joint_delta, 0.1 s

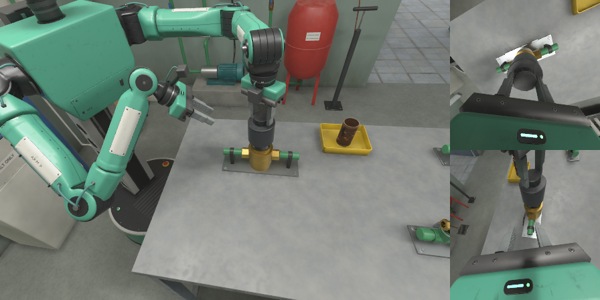R joints 51 7 -49 117 -148 94 29, 554 91 229, 54 49 -68, 67 -74 0, 42. L joints 89 28 -78 77 -94 102 132, 692 165 227, 0 1 -100, 99 -11 0, 47. Torso joints 655. Base. Camera 937 -292 673, -44 50 -75, 81 58 -9

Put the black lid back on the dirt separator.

L485502495504490484533489 B500500500
